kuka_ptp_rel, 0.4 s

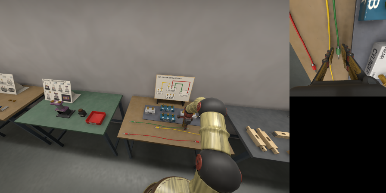R joints 16 33 36 75 -11 36 89, 631 -199 36, -2 -12 -99, 100 -9 0, 28. Torso joints 302. Base. Camera 64 194 961, 74 4 -67, 5 -100 0

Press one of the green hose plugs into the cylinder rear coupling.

PTP_REL {A1 0.12, A2 0.93, A3 0.43, A4 -0.41, A5 -0.08, A6 -1.26, A7 0.09}
GRIP(0.1)
